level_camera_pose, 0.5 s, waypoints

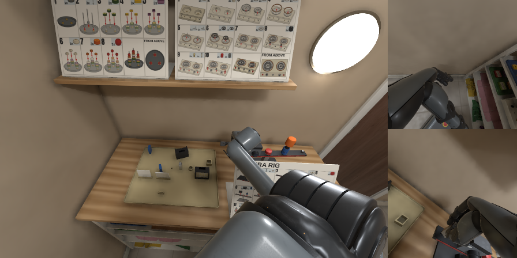R 208 569 495, 8 99 8, 12 -9 99, 9, tips 17 33 123, 24 57 124, 6 60 125, -14 43 57. L -358 930 -129, 41 60 69, 81 -59 3, 96, tips 17 13 122, 29 -106 123, 6 -107 125, -18 -107 121. Base. Head -40 42. Camera 1655, 0 67 74, 100 0 0
R552642374508599508512491599009t500500500i500500500m500500500r500500500 L411733218541560569581441503096t500500500i500500500m500500500r500500500 B500500500 E500500

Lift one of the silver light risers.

R552643374508599508512491599000t500508498i500499499m500491496r500499500 L410732218542560568581441503096
